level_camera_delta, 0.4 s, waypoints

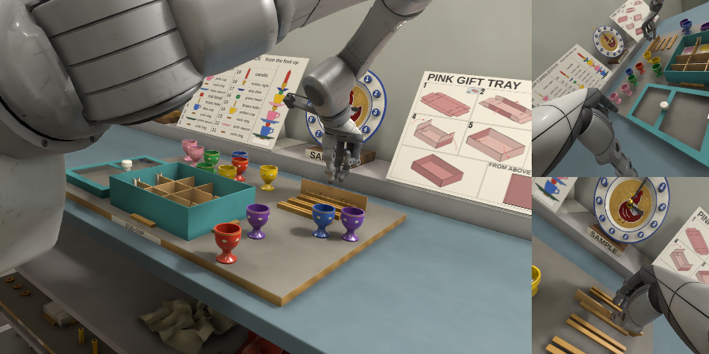R 174 267 922, 0 100 -1, 62 1 79, 11, tips 16 37 134, 25 64 135, 6 64 135, -11 44 71. L -422 169 1085, 0 100 0, -93 0 -37, 74, tips 9 10 133, 17 -112 134, 6 -48 87, -12 -44 82. Camera 349, 2 29 96, 100 -7 0

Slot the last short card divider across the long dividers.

R500505500500500500501t500501500i500499500r500500500 L500500500500500500499t500500500i500499501m500501493r501500490
